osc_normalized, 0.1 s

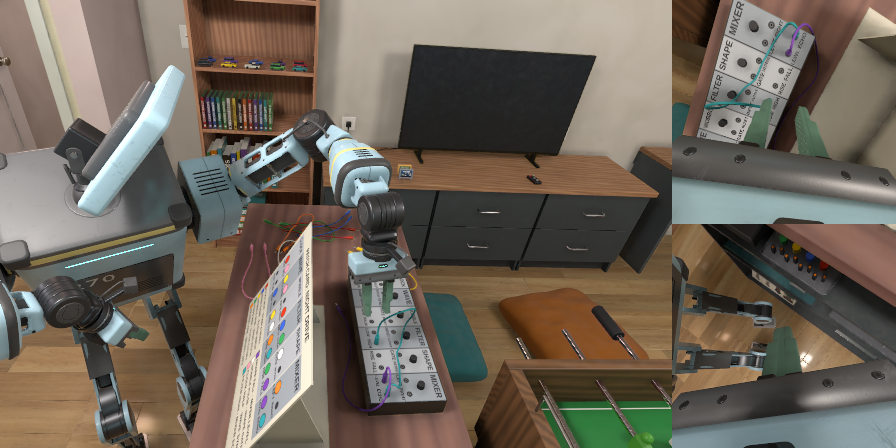R 286 10 60, -17 50 -85, 95 31 -1, 0. L 563 426 179, 22 -7 -97, -31 -95 0, 30. Base. Camera 1005 -9 781, -68 48 -55, 54 84 7

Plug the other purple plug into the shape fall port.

[0.000, 0.000, 0.000, 0.000, 0.000, 0.000, 0.99, -0.130, 0.023, 0.017, 0.033, 0.116, 0.035, 0.46, 0.000, 0.000, 0.000]
